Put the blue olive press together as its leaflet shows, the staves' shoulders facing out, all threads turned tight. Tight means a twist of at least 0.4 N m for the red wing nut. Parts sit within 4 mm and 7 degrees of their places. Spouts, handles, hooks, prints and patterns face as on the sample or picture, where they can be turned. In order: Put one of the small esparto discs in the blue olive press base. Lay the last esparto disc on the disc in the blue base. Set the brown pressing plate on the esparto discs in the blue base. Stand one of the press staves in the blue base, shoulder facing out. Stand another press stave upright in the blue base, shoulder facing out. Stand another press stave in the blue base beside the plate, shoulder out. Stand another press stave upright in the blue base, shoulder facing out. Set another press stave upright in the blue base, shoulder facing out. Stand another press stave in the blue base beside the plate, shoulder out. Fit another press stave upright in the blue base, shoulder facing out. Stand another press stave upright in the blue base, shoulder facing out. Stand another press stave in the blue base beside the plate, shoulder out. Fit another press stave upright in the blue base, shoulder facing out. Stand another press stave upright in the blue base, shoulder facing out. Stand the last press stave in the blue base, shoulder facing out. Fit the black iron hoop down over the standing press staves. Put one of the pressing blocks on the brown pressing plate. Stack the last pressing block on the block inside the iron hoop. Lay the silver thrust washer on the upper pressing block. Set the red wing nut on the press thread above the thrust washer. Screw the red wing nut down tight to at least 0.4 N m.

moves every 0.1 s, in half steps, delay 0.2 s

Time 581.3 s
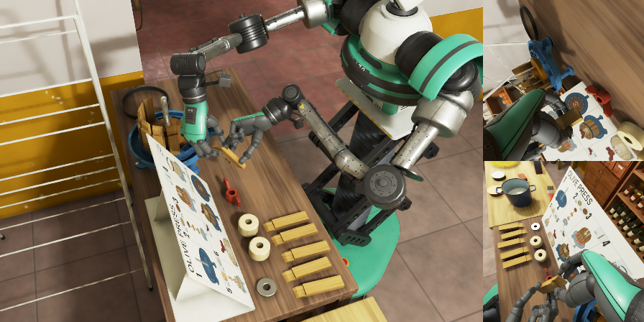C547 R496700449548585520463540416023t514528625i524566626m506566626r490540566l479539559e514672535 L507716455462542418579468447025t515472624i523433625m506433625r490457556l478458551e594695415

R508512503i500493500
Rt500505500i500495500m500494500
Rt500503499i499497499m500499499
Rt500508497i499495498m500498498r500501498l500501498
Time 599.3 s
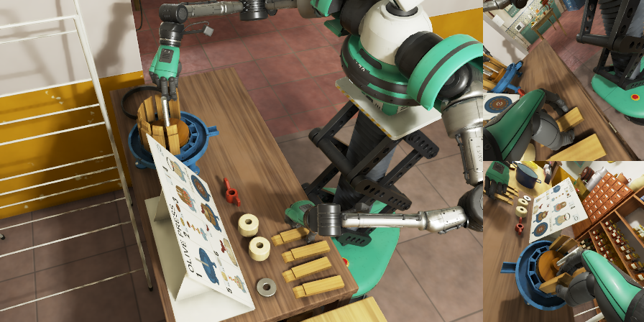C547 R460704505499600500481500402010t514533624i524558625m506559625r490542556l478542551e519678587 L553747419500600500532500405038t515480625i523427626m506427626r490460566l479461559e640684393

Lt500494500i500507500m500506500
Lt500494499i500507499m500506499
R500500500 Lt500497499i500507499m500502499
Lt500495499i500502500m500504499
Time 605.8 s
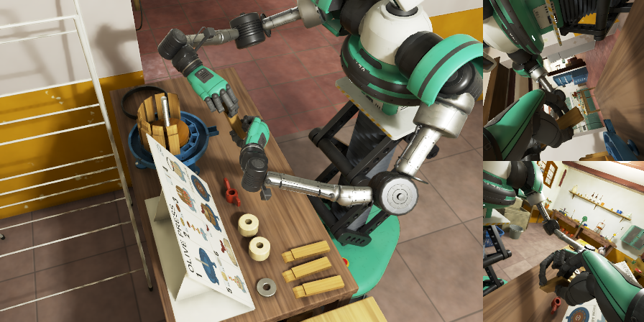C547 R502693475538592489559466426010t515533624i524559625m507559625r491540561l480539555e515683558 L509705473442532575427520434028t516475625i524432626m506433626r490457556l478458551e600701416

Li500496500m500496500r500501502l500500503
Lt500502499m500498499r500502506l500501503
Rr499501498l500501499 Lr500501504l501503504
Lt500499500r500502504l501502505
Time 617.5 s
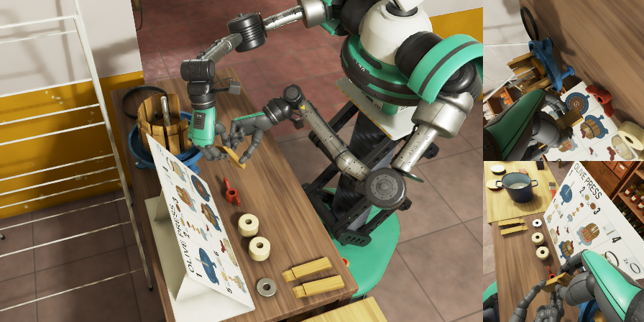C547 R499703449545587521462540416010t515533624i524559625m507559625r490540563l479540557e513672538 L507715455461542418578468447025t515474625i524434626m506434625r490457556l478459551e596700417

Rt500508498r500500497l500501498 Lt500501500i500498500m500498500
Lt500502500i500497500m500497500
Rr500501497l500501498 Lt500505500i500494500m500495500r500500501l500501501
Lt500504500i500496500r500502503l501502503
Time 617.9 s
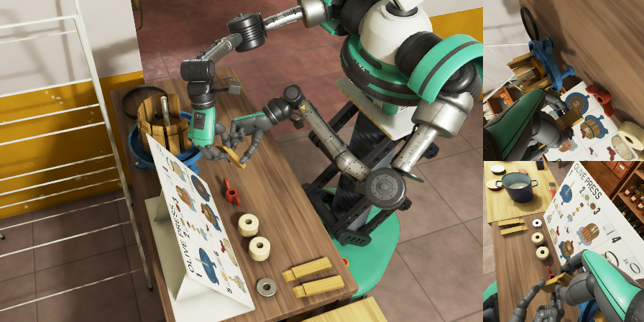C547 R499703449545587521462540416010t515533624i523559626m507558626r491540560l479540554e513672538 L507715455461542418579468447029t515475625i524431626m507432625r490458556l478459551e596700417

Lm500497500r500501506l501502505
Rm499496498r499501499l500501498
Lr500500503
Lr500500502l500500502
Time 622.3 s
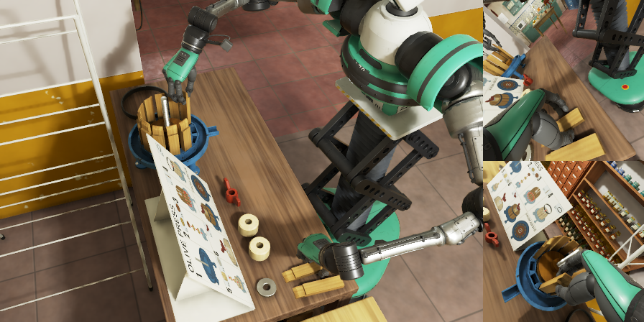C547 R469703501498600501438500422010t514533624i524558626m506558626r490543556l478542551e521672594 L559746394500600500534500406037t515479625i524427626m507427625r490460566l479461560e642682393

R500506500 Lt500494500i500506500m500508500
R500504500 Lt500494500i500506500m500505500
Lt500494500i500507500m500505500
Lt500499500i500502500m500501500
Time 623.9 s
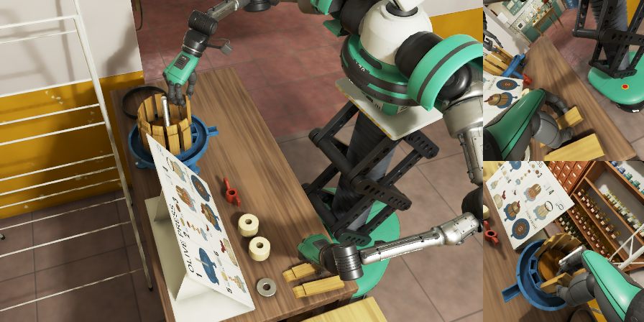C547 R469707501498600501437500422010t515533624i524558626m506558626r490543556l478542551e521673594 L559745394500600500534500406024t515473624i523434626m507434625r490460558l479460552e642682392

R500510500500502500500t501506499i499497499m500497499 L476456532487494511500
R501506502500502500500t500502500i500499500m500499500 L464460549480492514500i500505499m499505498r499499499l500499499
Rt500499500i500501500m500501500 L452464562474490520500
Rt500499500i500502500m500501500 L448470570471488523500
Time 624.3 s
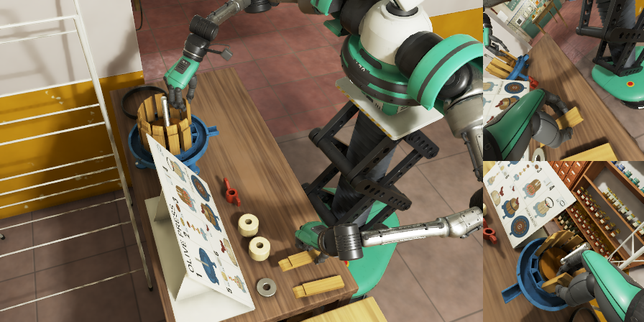C547 R469709501498600501435500424011t515533624i524558626m506558626r490543556l478542551e522673594 L554737400493599490538494408024t514473624i524434626m506434625r490459557l478459551e645677391

R500500500t500498500i500502500m500502500 L445474574471488523500
R500492500t500498500i500503500m500503500 L443476575471488523500
R499478498t500496500i500504500m500504500 L443474575471488523500
R499458498i500505500m500506500r500499504l500499503 L443474575470488524500
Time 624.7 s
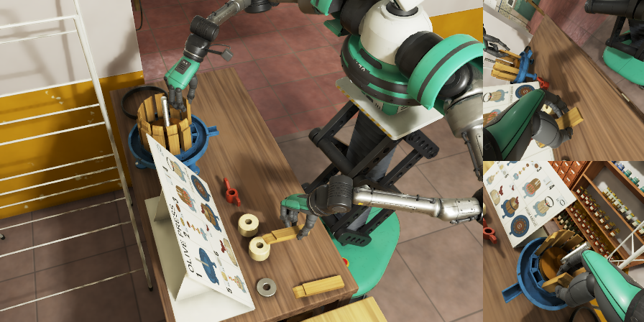C547 R469709501498600502435500424015t514530624i524561626m506561626r490543556l478542551e522673594 L542731414480593469547481414024t514473624i524434626m506434625r490458556l478458551e643679392

R504444494499500498500t500499500r500499503 L443476575470488524500
R509442478501498493500m500502499r500498507l501498506 L443476575470486524500
R516448456505496487500r500499504l500499503 L443476573470486524500
R523462430508492480500l500500503 L442476571470488524500
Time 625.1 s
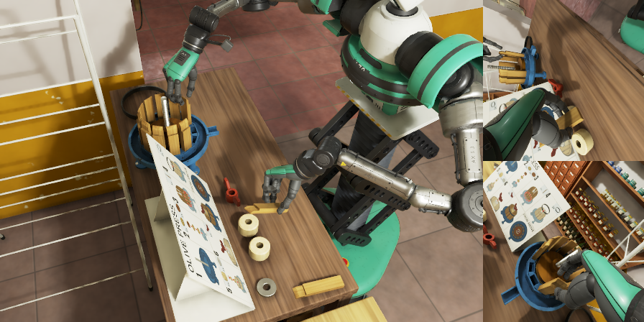C547 R470699499500600501436501424023t514528624i524565626m506566626r490541560l478540554e519671592 L530725429470580448559472424024t514473624i524434626m506434625r490458556l478458551e630688395

R531476409508490476500t501500500r500500502l500500502e461492399 L442478571470488524500
R535484395508490471500 L442478571470488524500
R539486394507490470500r500500502 L443478570470488524500
R541488393509490469500r500500502l500500501 L451480564472488520500
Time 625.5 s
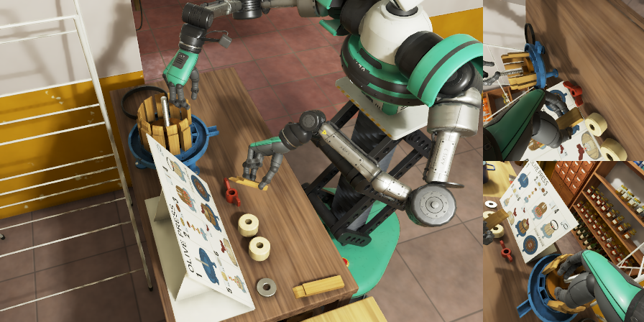C547 R476693481517598507442516420023t515528624i524566626m506566625r490541564l478540558e512670572 L518720443463561430570468436024t514473624i524434626m506434625r490458556l478458551e612698406

R539488394510490471500 L460484554478490518500
R539488394508490471500 L471490537484494512500
R539490398507490474500l501499501 L481494521490498507500
R536498420505492478500 L491496509495500503500
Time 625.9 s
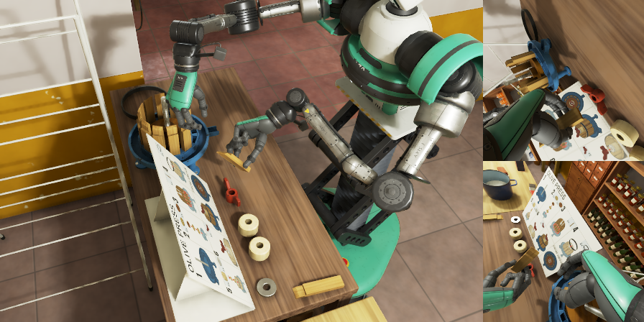C547 R485691460537591516454533418023t515528624i524566626m506566625r490541565l478540559e510666545 L509716454462543418578468447024t514473624i524434626m506434625r490458556l478458551e598701417

R530506443504496485500
R519510471503498492500
R511510490
R504508500499500498500
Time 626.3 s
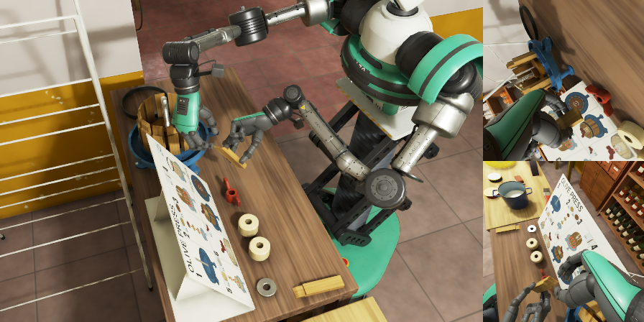C547 R492691447547585521462542418023t515528624i524566626m506566625r490541566l479539560e514663529 L508715455462541417579468448024t514473624i524434626m506434625r490458556l478458551e596701419

hold
hold
hold
hold
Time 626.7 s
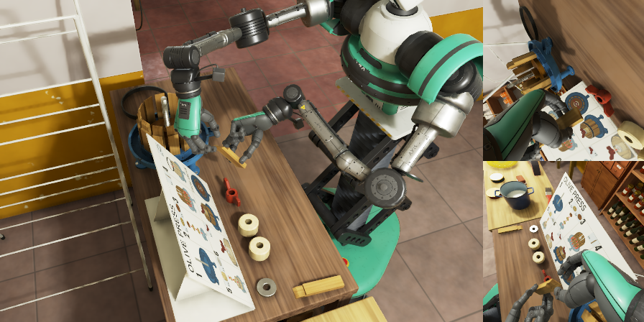C547 R492692447548585521462542417023t515528624i524566626m506566625r490541566l479539560e515663529 L508715455462541417579468448024t514473624i524434626m506434625r490458556l478458551e596701419

R504502503
R504508504498498501500
R509516505497496499500
R514522506
R518530509499498498500e495520522
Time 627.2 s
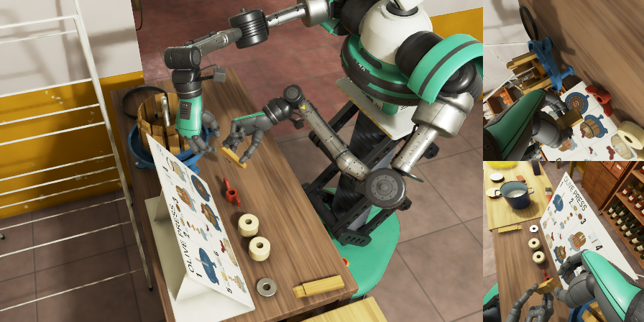C547 R493693447548585521463541417023t515528624i524566626m506566625r490541566l479539560e514665531 L508715455462541417579468448024t514473624i524434626m506434625r490458556l478458551e596701419

R518532509
R520532508
R517526507t500502500i500496499m500498500
R513520505t500504500i500494499m500496500
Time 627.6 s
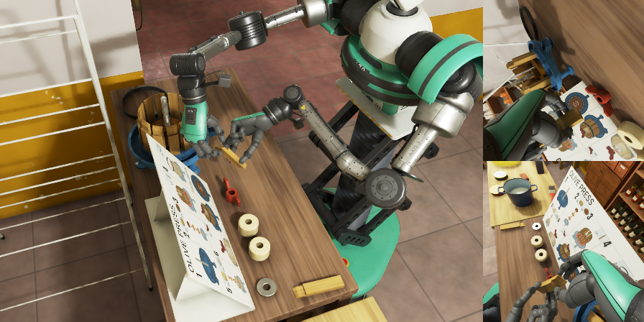C547 R496699449548585521464541416023t515528624i524566626m506566625r490541566l479539560e514670535 L508715455462541417579468448024t514473624i524434626m506434625r490458556l478458551e596701419

R508512503i500494500m500496500
Rt500504500m500496500
Rt500503500i500497500m500496500
Rt500504500i500499500m500496500
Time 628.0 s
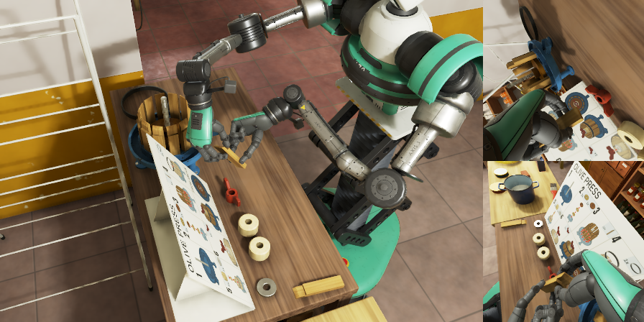C547 R499703450548585521464541416015t515532624i524560625m506562625r490541566l479539560e514672537 L508715455462541417579468448024t514473624i524434626m506434625r490458556l478458551e596701419

Rt500502499i500498499m500500499
Rt500506498i499496499m500499499r500500498l500500498
Rt500507497i499495498m500498498r500500497 Lt501494499i499504499m500503499r500499500
Rt500507498m500497499l501500497 Lt500498500i500501500m500501500
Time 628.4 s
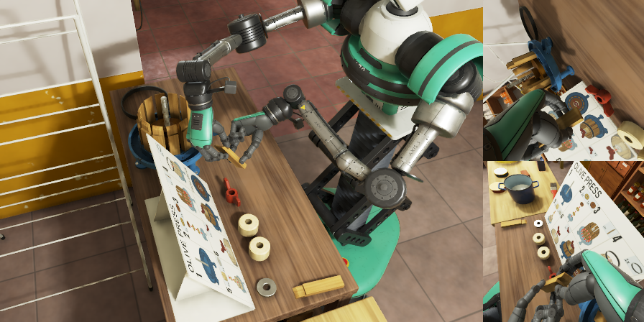C547 R499703450548585521464541416012t515533624i524559625m506560625r490541565l479539559e514672537 L508715455462541417579468448024t514473624i524434626m506434625r490458556l478458551e596701419

Rr500500497 Lt500501500i500499500m500499500r500501500
Ri499495499r500500497l501501497 Lt500501500i500498500m500499500r500501500
Rt501507498 Lt500502500i500498500m500498500
Rr500500497l500500498 Lt500502500i500497500m500497500
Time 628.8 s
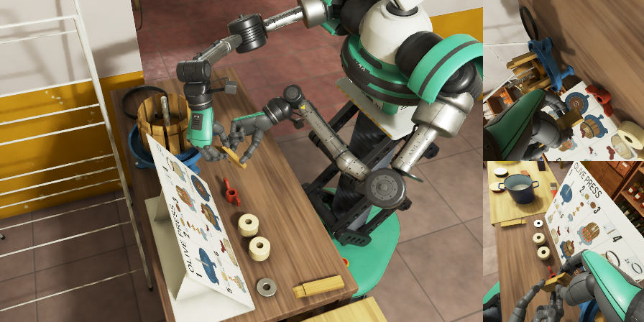C547 R499703450548585521464541416011t515534624i524559625m506559624r490540561l479539556e514672537 L508715455462541417579468448027t514475624i524433626m506433625r490459556l478458551e596701419

Rl500500498 Lt500505500i500493500m500494500r500500501l500501501
Rr499501497l500500498 Lr500501502
Lt501503500i500497500r500501506l500501504
Rl500501498 Lr500501505
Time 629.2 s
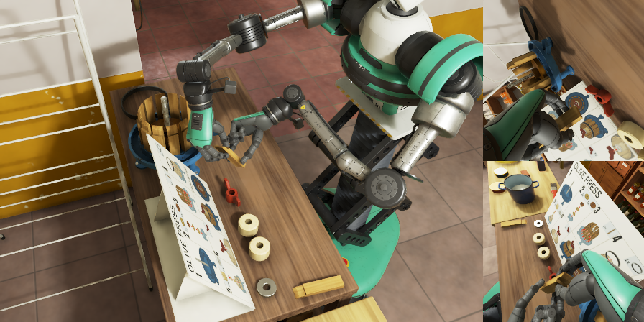C547 R499703450548585521464541416011t515534624i524559626m506559625r490541558l479540553e514672537 L508715455462541417579468448037t514479624i524427626m506427625r490459557l478459551e596701419

Ll501501506
Rr500501499 Lr500500502
Lr500500502l501501504
Rr500501499l500501499 L504496507r500500502
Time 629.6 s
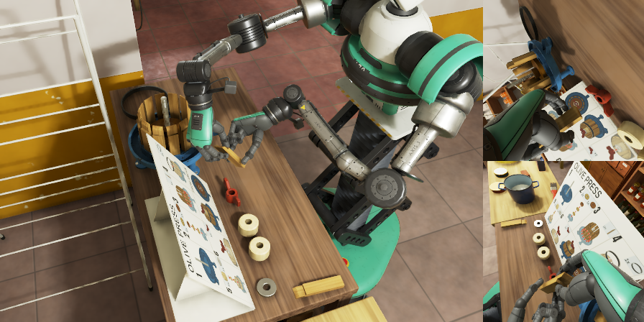C547 R499703450548585521464541416011t515534624i524559626m506559625r490541557l479541551e514672537 L508715455462541417579468448039t515480624i524426626m506426625r490460562l478461557e596701419

L508494512r500500502e492496502
R496496497 L516490519502500499500r500500502
R491494495500502500500 L523488515505502497500
R483488502500510504500 L534492497510506493500
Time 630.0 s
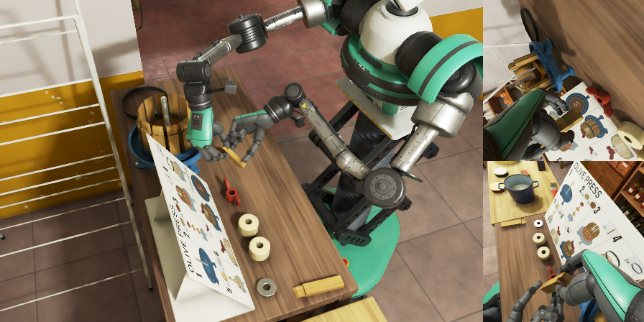C547 R499703449548585521464541416011t515534624i524559626m506559625r490542556l478542551e514672536 L509714457462541417579468447039t515480624i524426626m506426625r490460565l479461559e595701419

R478486513501520511500 L545502469515508486500
R473486536504534518500 L553514440522510480500
R473488554506548521500 L557522421525512479500
R473490567506556526500 L558524411527514478500
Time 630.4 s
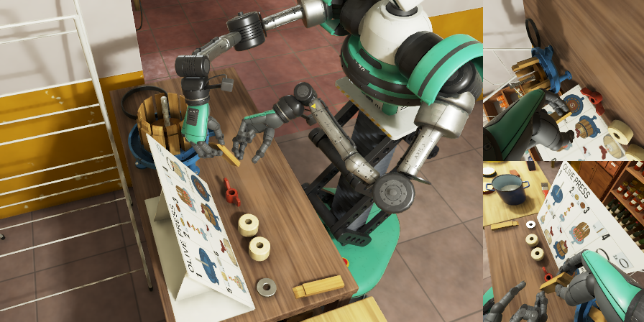C547 R494701452545588515450539422011t515534624i524559626m506559625r490542556l478542551e512671541 L518715452462553425573467440039t515480624i524426626m506426625r490460566l479461559e605700412

R473490571506556526500 L559524408529514477500
R471490572507558528500 L559524408529514477500
R470492571507558528500 L559524408529514477500
R472492570507558528500e498488550 L558526409528514475500
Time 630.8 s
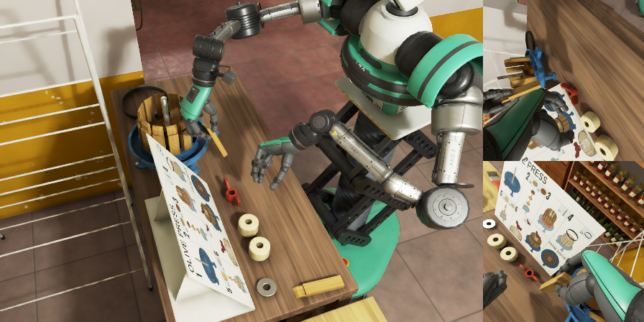C547 R487699466531595503417528451011t515534624i524559626m506560625r490542556l478542551e510672557 L530721434465573441560470426039t515480624i524426626m506426625r490460566l479461559e628691397

R472492570508558525500e500486540 L558526409528514475500
R472492570508558525500 L558526409529514477500
R473494563508556525500 L557526407529514477500
R477500545506546521500 L558528409528514475500
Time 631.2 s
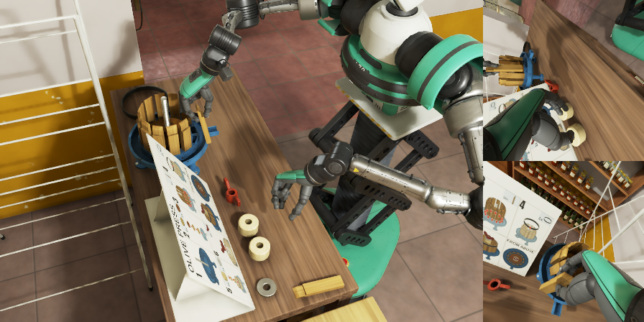C547 R481697480512599498401512491011t515534624i524559626m506560625r490542556l478542551e511669566 L542727416473588460548477415039t515480624i524426626m506426625r490460566l479461559e645677391

R480506523505534515500 L556528410528514475500
R486512498504520507500 L556528410529514477500
R491514482 L554528411529514477500
R495510480 L553526418527514478500
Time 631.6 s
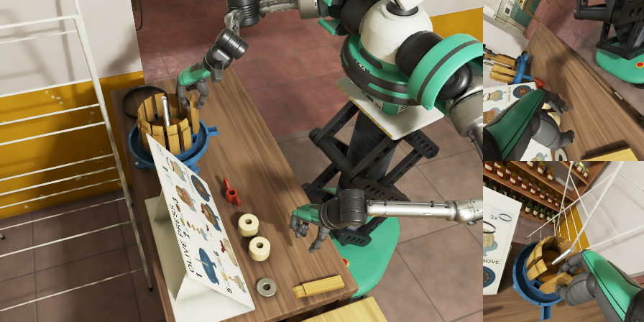C547 R476698486500600500401500517011t515534624i524559626m506560625r490542556l478542551e511670565 L555733397485597481536488407039t515480624i524426626m506426625r490460566l479461559e649673391

R498506487501500502500 L546522430523512480500
R500502496 L533516450515508486500
L519510471509506491500
L510506488504504494500
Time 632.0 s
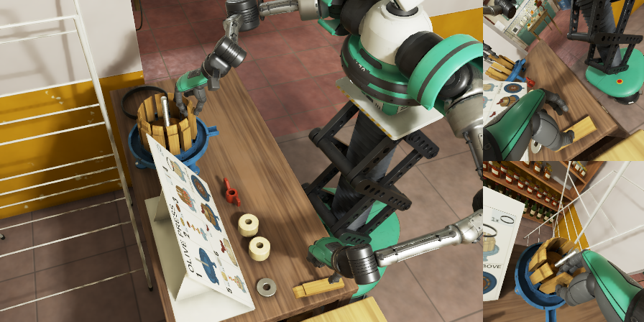C547 R476700483499600500402499518011t515534624i524559626m506560625r490542556l478542551e510671562 L564738383497600499527500404039t515480624i524426626m506426625r490460566l479461559e644677391

hold
L500500500
hold
Rt502507498r500501500
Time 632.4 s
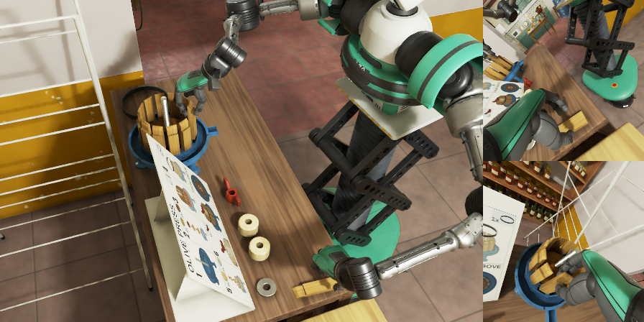C547 R476700483499600500402499518011t515534624i524559626m506560625r490542556l478542551e510671562 L566739381500600501526501403039t515480624i524426626m506426625r490460566l479461559e642678391

hold
hold
R500500500 L500502500
R500502500498502501500 L500508500
R500506500 L500516500
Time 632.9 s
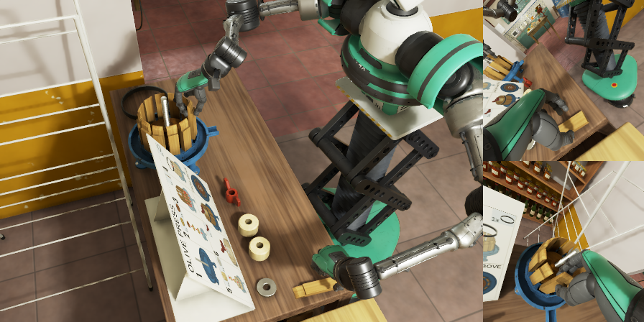C547 R476700483499600500402499518011t516534624i524559626m506559625r490543556l478542551e510671562 L566739381500600500526501403039t515480624i524426626m506426625r490460566l479461559e642678391

R500510500499502503500 L500522500
R500512500 L498526501
R503514501 L498526501
R503512501 L500520500
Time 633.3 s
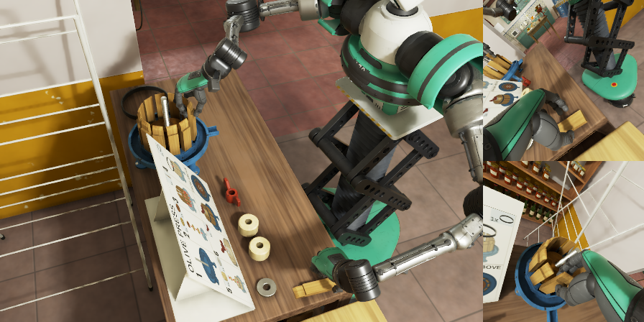C547 R475702483498600500402498519011t516534624i524559626m506559625r490543556l478542551e511672562 L566742381500600501526501403039t515480624i524426626m506426625r490460566l479461559e641680392

R500510500 L500516500
R500506500 L500510500
R500504500 L500506500
R500502500
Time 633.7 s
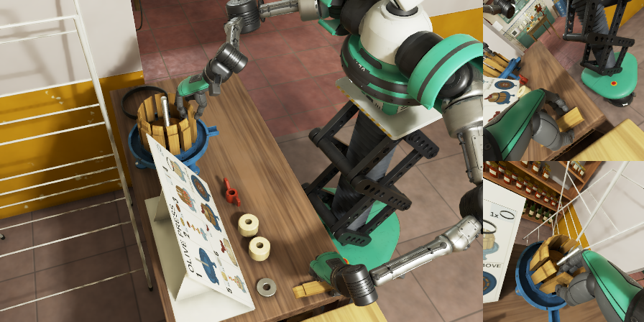C547 R475704483498600500402498519011t516534624i524559626m506559625r490543556l478542551e511673563 L565747381500600501526501403039t515480624i524426626m506426625r490460566l479461559e640681392

hold
Li500500499
Lt500494500i500507500m500506500
Lt500489500i500507500m500511500
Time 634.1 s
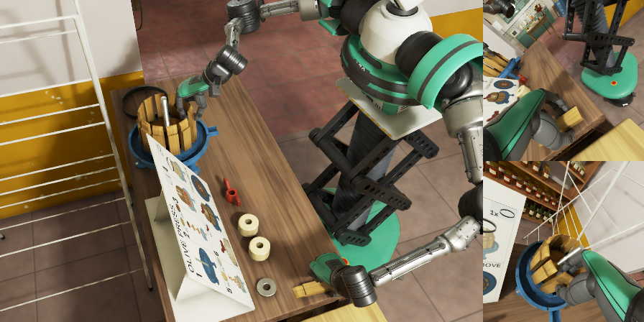C547 R475705483498600500402498519011t516534624i524559626m506559625r490543556l478542551e511673563 L565747381500600501526501403039t515480624i524427626m506426625r490460566l479461559e640682392

Lt500492500i500505500m500507500
Lt500495499i499503499m500502499
Lt501492498i499504499m500503498r500500497l500500497
Ll501500497
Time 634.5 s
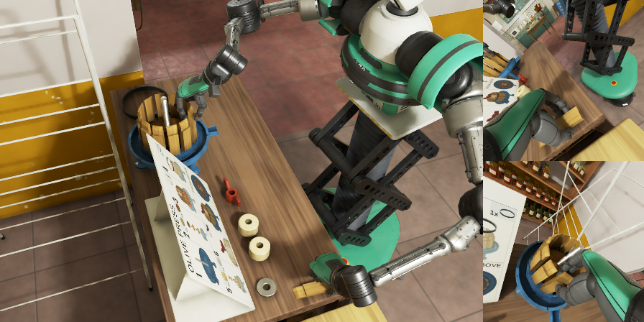C547 R475705483498600500402498519011t516534624i524559626m506559625r490543556l478542551e511673563 L565747381500600500526500403026t515474625i524433625m506433626r490460566l479461559e640682392

Lt501492498i500505499m500505499r500500497
Lr500500497l501499497
Lt500492498
Lr500500497l500500498
Lr500499497l500500498
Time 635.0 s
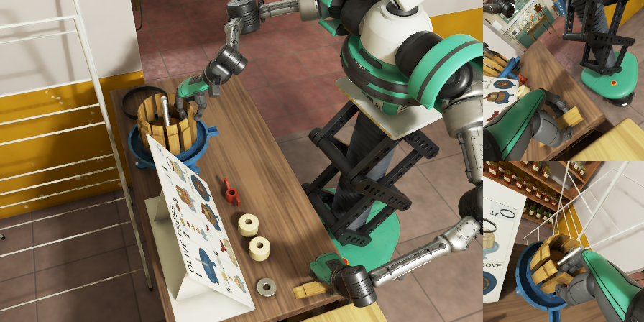C547 R475705483498600500402498519011t516534624i524559626m506559625r490543556l478542551e511673563 L565747381500600500526500403024t515473624i524434625m506434625r490460561l479460555e640682392

hold
hold
R501502502 L500494500r500499498l500499498
R501508502499500498500 L501488502e504488496
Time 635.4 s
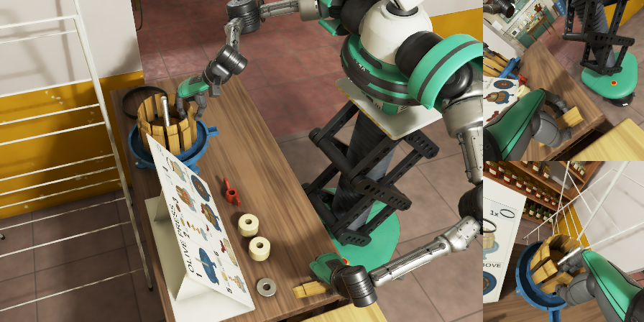C547 R475705483498600500402498519011t516534624i524559626m506559625r490543556l478542551e511673563 L565747381500600500526501403024t515473624i524434625m506434625r490459558l479460553e640682392

R499516503496498497500 L499476503498498501500
R499520503 L494466510496498502500r499499499l500499499
R501518502497496499500 L484458521494496505500
R500512500t501505499i499496499m500499500 L474458537489494510500
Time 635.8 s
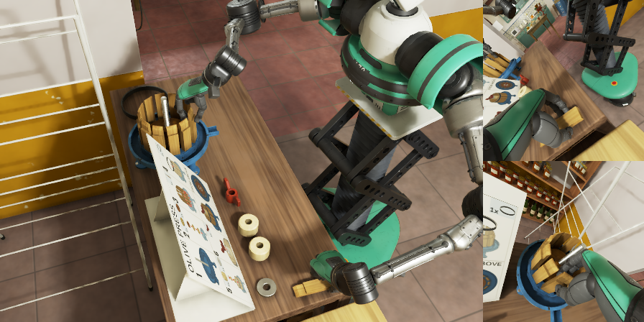C547 R475708484499600498402499518011t516534624i524559626m506559625r490543556l478542551e512674564 L565743382499600499526499404024t515473624i524434625m506434626r490458556l478459551e642679391

Rt500502500i500499500e498496505 L464462554483492515500
Rt500499500i500501500m500501500 L453470568478490520500
Rt500499500m500502500 L446474576475488521500
Rt500498500i500502500m500503500 L442474578475486521500
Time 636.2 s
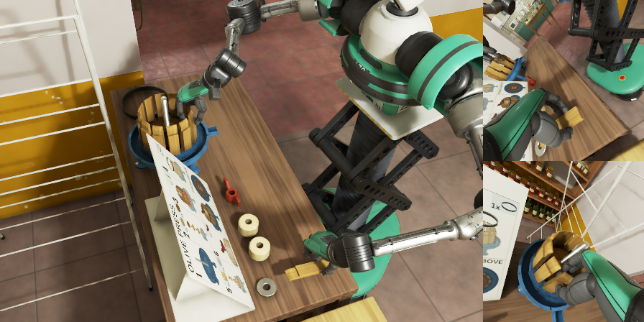C547 R475709483499600497401500517012t515533624i524559626m506560625r490543556l478542551e511674565 L557735392490599487532491406024t515473624i524434625m506434626r490458556l478458551e647675391

R501492502t500498500i500503500m500503500 L442476578476486523500
R501480502t500497500i500504500m500503500 L444478577476486523500
R500460500i500505500m500503500r500498503l500499503 L445478579473488522500
R501448497499498498500t500498500r500497504 L443478579473488522500
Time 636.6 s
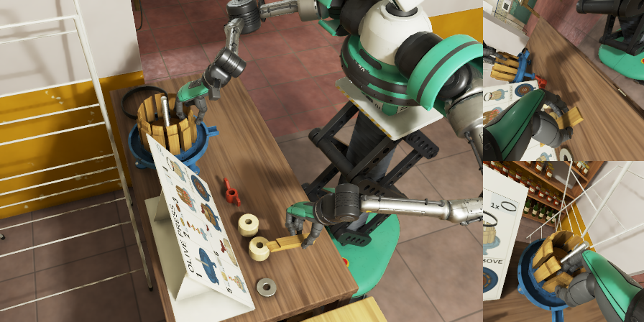C547 R475708484499600498401500517018t515530624i524562626m506563625r490543556l478542551e511673565 L545731407478592468544480412024t515473624i524434625m506434626r490458556l478458551e646676391

R503442487497490495500r500498506l501498506 L443480579475486521500
R508448476497478490500l501499503 L442478578476486523500
R513462462498464483500r500500503l500500502 L442478578474486524500
R518476451496454479500r500500502l500500502 L442480576473486522500
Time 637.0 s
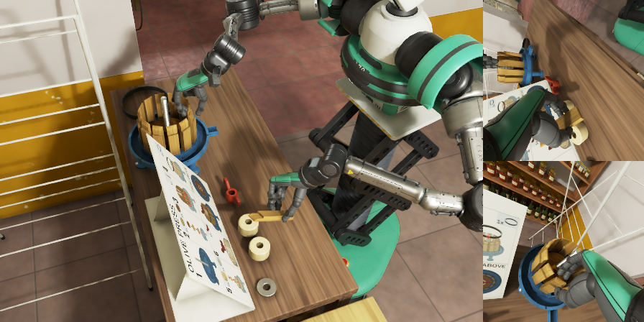C547 R476697481503600496401503509022t515529624i524566626m506565625r490540562l479540556e510670563 L533726423468580449555472421024t515473624i524434625m506434626r490458556l478458551e635685394

R521484443497446475500r500500502e497488475 L442480576473486522500
R521486438496444473500t500499500r500500502e497488468 L442480576473488522500
R520488437494442474500r500500502l500500502 L442480576473488522500
R522490436494442474500 L443480575475486521500e409526563
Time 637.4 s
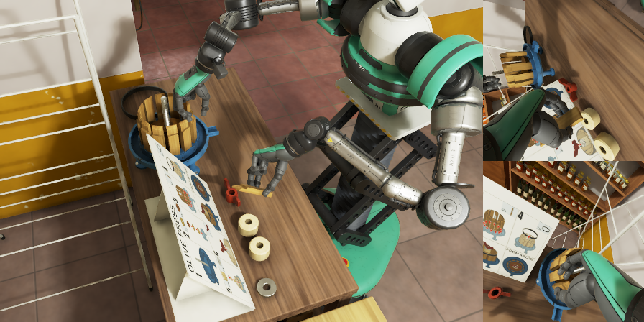C547 R481693470521598499406520473022t515528624i524566626m506565625r490540564l478540558e509667557 L520721438463563432567468433024t515473624i524434625m506433626r490458556l478458551e617697403

R522490436494442474500 L449482568477488520500
R522490436494444474500l501500501 L459484556479490517500
R523492437496444473500 L472492538486494512500
R524492441495448476500 L483494524492496506500
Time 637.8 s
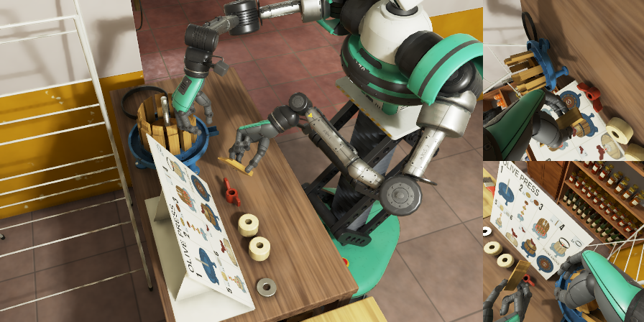C547 R486691457539592508430535437023t515528624i524566626m506565625r490540566l478539559e510666545 L510717452462546420577468445024t515473624i524434625m506433626r490458556l478458551e600701416

R523500453495458480500 L492498511
R520506468496470487500 L497498504498500501500
R515510486499482494500
R510510497499492498500
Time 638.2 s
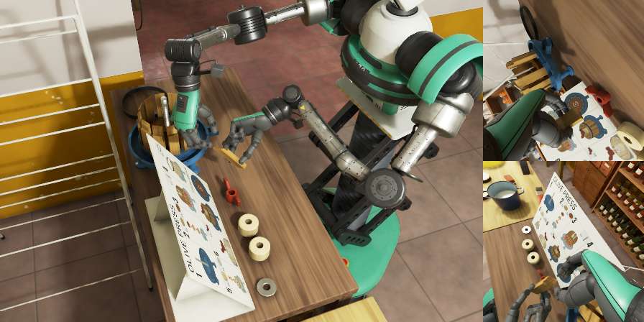C547 R491690447548586519459541419023t515528624i524566626m506565625r490540566l479539560e514662530 L507716455462542417579468448024t515473624i524434625m506433626r490458556l478458551e596702419

hold
hold
R500500500
hold
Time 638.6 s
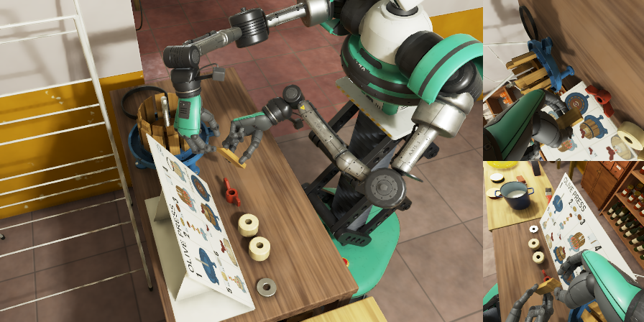C547 R492692447548585521462541417023t515528624i524566626m506565625r490540566l479539560e514663530 L507716455462541417579468448024t515473624i524434625m506433626r490458556l478458551e596702419

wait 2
R503504501
R504508503501498497500
R506518504
R511524504500496496500
R517532507 Lt502492498i499504499m500505498r500499500
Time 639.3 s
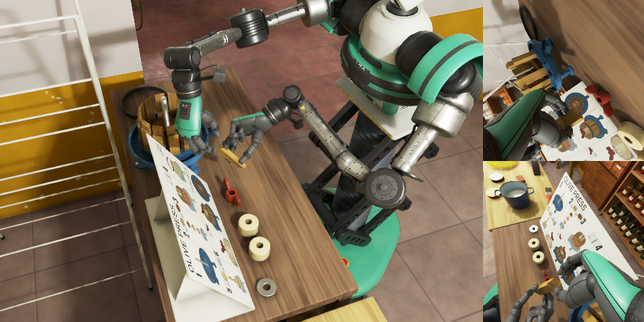C547 R493693447549585521463542417023t515528624i524566626m506565625r490540566l479539560e514664530 L507716455462541417579468448024t515473624i524434625m506433626r490458556l478458551e597702419

R520534508
R520534508
R517528507t500502500i500496499m500498500
R512520507t500504500i500493499m500496500
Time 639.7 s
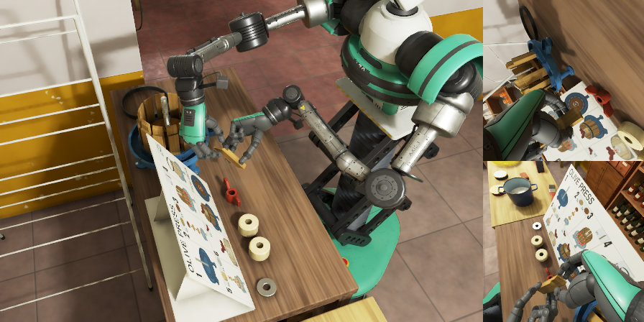C547 R496700448550584522465543417023t515528624i524566626m506565625r490540566l479539560e514670533 L507716455462541417579468448024t516473624i524434625m506434625r490457556l478458551e597702419

R508512503i500494500
Rt500504500i500496500m500496500
Rt500503500i500497500m500496500 Lt499492498
R501498502t500503500m500496500
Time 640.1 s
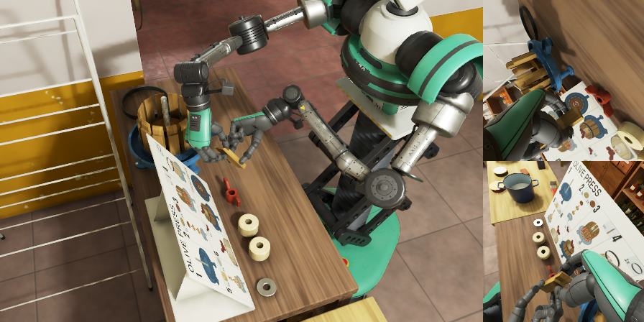C547 R498704449550584522465543417015t515531624i524560625m506562625r490540566l479539560e514672535 L507716455462541417579468448024t516473624i524434625m506434625r490457556l478458551e597702419

Rt500502500m500501500
Rt501506498i499497499m500499499r500500498l500500498
Rt501508498i499496499r500500497 Lt500494499i500503500m500503499
Rt501509498i499494499m500496499l501500497 Lt500498500i500501500m500501500
